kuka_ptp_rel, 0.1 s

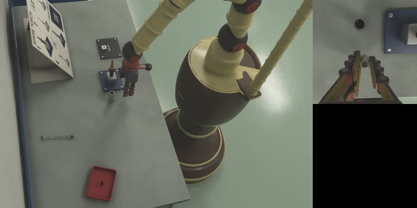R joints 7 5 41 104 0 30 2, 481 -54 62, -1 0 -100, -16 -99 0, 17. Torso joints 251. Base. Camera 932 759 1432, -33 -43 -84, -90 42 14

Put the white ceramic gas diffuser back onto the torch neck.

PTP_REL {A1 0.94, A2 -1.51, A3 -1.70, A4 0.02, A5 -0.03, A6 3.21, A7 -0.91}
GRIP(11.3)
